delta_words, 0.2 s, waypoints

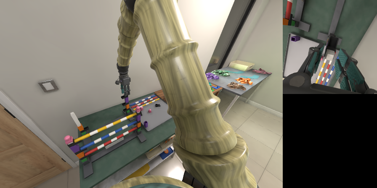R -135 454 674, 0 100 0, -59 0 80, 38. Base. Camera 744, 0 57 82, 100 0 0

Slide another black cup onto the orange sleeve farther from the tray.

R right 10 up 30 away 5 tipnear 1 cw 1 tipleft 1 B500500500
